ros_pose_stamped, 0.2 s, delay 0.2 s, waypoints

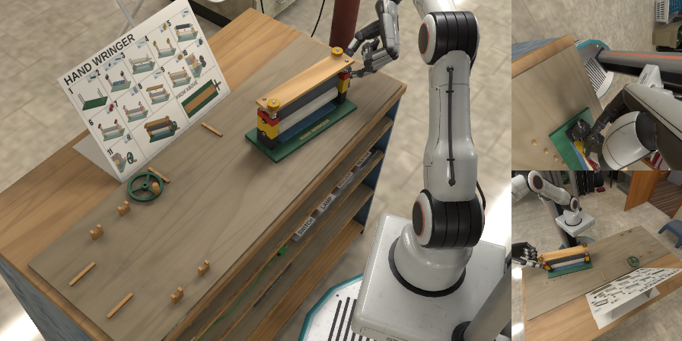R 362 -469 119, 64 45 -63, -77 40 -50, 6, tips 25 48 176, 23 86 178, 9 64 89, -14 61 79, -31 59 72. Camera 212 754 1172, 20 -59 -78, -94 -33 1
pose: {position: {x: 0.3621, y: -0.4688, z: 0.1193}, orientation: {x: -0.548, y: 0.716, z: -0.016, w: 0.431}}
gripper: {position: 0.0059}
thumb: {thumb_x: 0.0248, thumb_y: 0.0478, thumb_z: 0.1765}
index: {index_x: 0.0227, index_y: 0.0862, index_z: 0.1784}
middle: {middle_x: 0.0095, middle_y: 0.0640, middle_z: 0.0886}
ring: {ring_x: -0.0141, ring_y: 0.0605, ring_z: 0.0794}
little: {little_x: -0.0311, little_y: 0.0589, little_z: 0.0719}

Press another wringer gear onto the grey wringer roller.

pose: {position: {x: 0.3603, y: -0.4762, z: 0.1186}, orientation: {x: -0.546, y: 0.716, z: -0.013, w: 0.436}}
gripper: {position: 0.0000}
thumb: {thumb_x: 0.0233, thumb_y: 0.0650, thumb_z: 0.1712}
index: {index_x: 0.0249, index_y: 0.0677, index_z: 0.1724}
middle: {middle_x: 0.0093, middle_y: 0.0632, middle_z: 0.0887}
ring: {ring_x: -0.0143, ring_y: 0.0608, ring_z: 0.0791}
little: {little_x: -0.0305, little_y: 0.0589, little_z: 0.0718}
